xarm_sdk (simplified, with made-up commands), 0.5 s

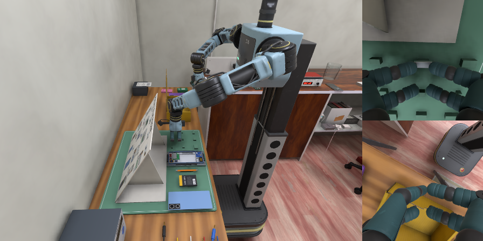R 271 -292 140, -12 -7 -99, -51 86 0, 0, tips 1 0 133, 19 13 106, -19 13 105, -19 -12 105. L 439 67 8, 1 0 -100, 2 -100 0, 13, tips 19 15 108, 19 -15 108, -19 -13 108, -19 13 108. Base. Camera 458 913 676, -5 -84 -54, -100 5 2
right.set_servo_cartesian([270.7, -291.6, 140.3, -180.0, -8.2, -149.7])
right.set_gripper_position(0)
right.move_thumb(0.9, 0.0, 132.6)
right.move_index(18.6, 13.0, 105.9)
right.move_middle(-18.6, 12.5, 105.4)
right.move_ring(-18.6, -12.4, 105.2)
left.set_servo_cartesian([439.0, 67.4, 8.2, 179.8, -0.3, 1.3])
left.set_gripper_position(103)
left.move_thumb(18.6, 15.1, 108.3)
left.move_index(18.6, -14.6, 108.1)
left.move_middle(-18.6, -12.6, 108.0)
left.move_ring(-18.6, 12.8, 108.1)
base.move(0.0, 0.0, 0.0)

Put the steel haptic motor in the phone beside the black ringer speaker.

right.set_servo_cartesian([270.7, -291.5, 140.4, -180.0, -8.2, -149.6])
right.move_thumb(0.8, -0.1, 132.6)
right.move_middle(-18.6, 13.0, 105.2)
right.move_ring(-18.6, -11.9, 105.7)
left.set_servo_cartesian([435.1, 73.3, 33.1, 179.9, -0.3, 1.2])
left.set_gripper_position(0)
left.move_thumb(18.6, 12.1, 107.2)
left.move_index(18.6, -10.6, 107.1)
left.move_middle(-18.6, -10.6, 107.0)
left.move_ring(-18.6, 10.8, 107.1)
base.move(-0.1, 0.1, 0.0)
